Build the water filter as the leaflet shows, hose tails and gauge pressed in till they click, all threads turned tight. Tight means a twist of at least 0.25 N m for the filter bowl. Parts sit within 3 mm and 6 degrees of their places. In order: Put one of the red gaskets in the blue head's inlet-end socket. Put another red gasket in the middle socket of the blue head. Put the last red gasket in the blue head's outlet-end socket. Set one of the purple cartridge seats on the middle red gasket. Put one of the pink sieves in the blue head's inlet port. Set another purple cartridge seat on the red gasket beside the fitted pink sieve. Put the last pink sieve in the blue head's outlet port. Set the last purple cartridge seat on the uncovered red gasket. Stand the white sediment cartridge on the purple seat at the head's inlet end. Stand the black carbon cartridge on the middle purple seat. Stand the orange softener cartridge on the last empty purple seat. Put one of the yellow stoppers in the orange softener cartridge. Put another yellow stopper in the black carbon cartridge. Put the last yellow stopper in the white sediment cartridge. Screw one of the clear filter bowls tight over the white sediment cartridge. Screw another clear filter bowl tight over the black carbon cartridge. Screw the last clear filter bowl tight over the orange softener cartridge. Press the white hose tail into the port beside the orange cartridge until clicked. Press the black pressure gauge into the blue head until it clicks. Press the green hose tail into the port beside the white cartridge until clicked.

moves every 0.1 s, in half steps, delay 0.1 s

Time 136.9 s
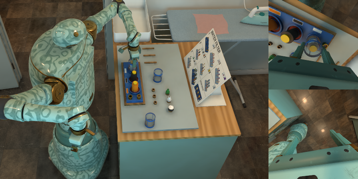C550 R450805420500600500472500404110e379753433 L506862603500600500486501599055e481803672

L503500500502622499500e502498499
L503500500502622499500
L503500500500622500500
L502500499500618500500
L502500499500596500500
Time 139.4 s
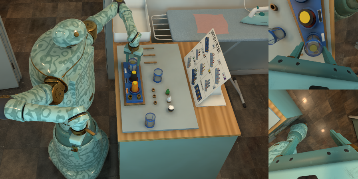C550 R451805420500600500472500404110e379753433 L506861603500600500401500517063e482802671

L500498500502378499500e501488502
L500498500502376499500
L500498500500378500500
L498500501500378500500
L500500500500382500500
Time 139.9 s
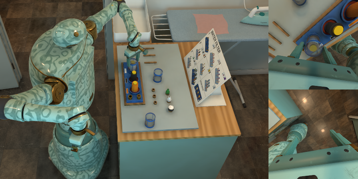C550 R451805420500600500472500404110e379753432 L506861603499600500433500426063e482801671

L500500500500404500500
L500498500500432500500
L500498500502464499500
hold
L500500500500498500500
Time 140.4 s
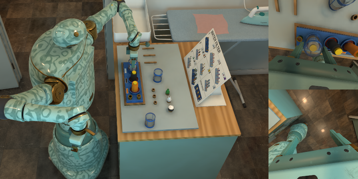C550 R451805420500600500472500404110e379753432 L506861603500600500503500400063e482800671

hold
L498500501500500500487
hold
hold
hold
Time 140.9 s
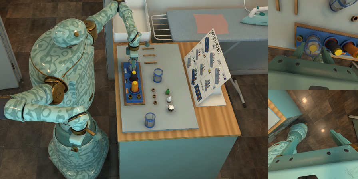C550 R451805420500600500472500404110e379753432 L506861603500600500503500400056e482800671

L498498501500510500500
L498500501500550500500
L498500501500594500500
L498500501498618501500
L498500501498624501500
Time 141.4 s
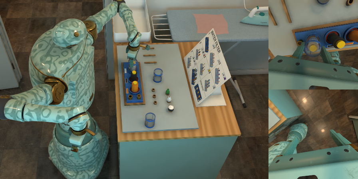C550 R451805420500600500472500404110e379753432 L506861603500600500458500409056e482801671

L500500503498622501500
L500500503498624501500
L500500503500624503500e502496499
L501500504500624503500
L501500504500622503500
